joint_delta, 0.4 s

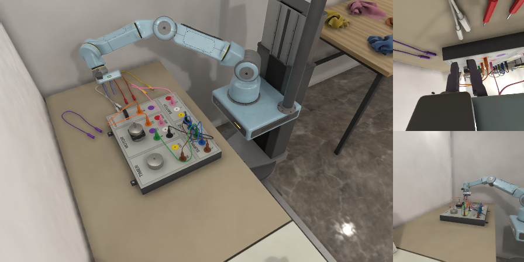R joints 41 63 39 51 -31 103 39, 668 -193 91, -2 60 -80, -100 -3 0, 17. Torso joints 427. Base. Camera 796 850 918, -32 -59 -74, -87 49 -2

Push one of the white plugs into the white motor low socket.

R499604528400483597409500 B500500500
